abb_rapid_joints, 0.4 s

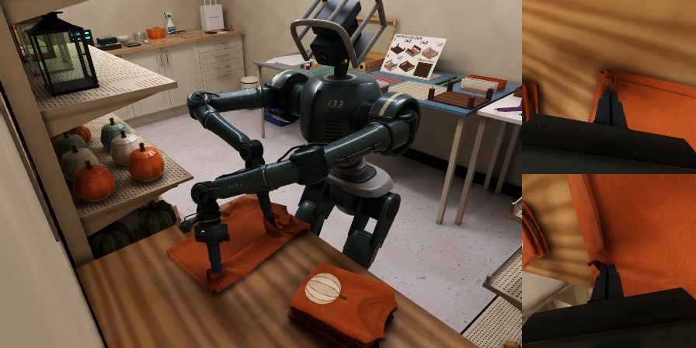R joints 90 36 -109 127 -111 51 94, 336 -18 875, 9 42 -90, 8 -91 -42, 2. L joints 87 -6 -114 51 78 -84 62, 577 41 845, 23 42 -88, 6 -91 -42, 2. Torso joints 377. Base. Camera 935 718 1551, -54 -69 -49, -76 64 -6
T_ROB_R: MoveAbsJ [89.7,35.8,-109.0,127.4,-110.9,50.5,94.0], vmax, fine, tool0;
T_ROB_R: g_MoveTo 2.3;
T_ROB_L: MoveAbsJ [87.1,-6.3,-114.3,51.3,78.2,-84.2,62.4], vmax, fine, tool0;
T_ROB_L: g_MoveTo 2.2;
Set_torso [377.1];
Set_base [0.0,0.0,0.0];

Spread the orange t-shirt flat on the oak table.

T_ROB_R: MoveAbsJ [83.1,44.1,-111.3,126.7,-115.4,39.7,86.7], vmax, fine, tool0;
T_ROB_R: g_MoveTo 0.0;
T_ROB_L: MoveAbsJ [82.2,-15.9,-117.6,36.1,76.4,-87.9,56.9], vmax, fine, tool0;
T_ROB_L: g_MoveTo 0.0;
